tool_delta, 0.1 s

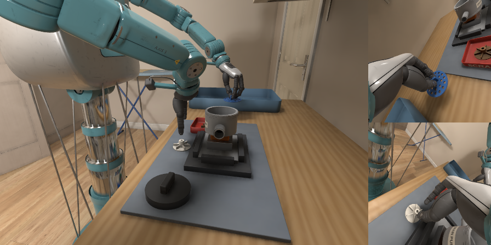R -12 224 566, -1 100 0, -1 0 100, 60, tips 16 13 125, 17 51 125, 5 127 121. L 199 193 820, 7 99 -9, -62 11 77, 1, tips 15 -38 124, 22 -54 125, 4 -54 125. Base. Camera 298, -1 35 94, 100 2 0

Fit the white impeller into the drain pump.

R500500506500500499499t500501500i500500500 L500500500500500500499t501481493i498511495m500508496
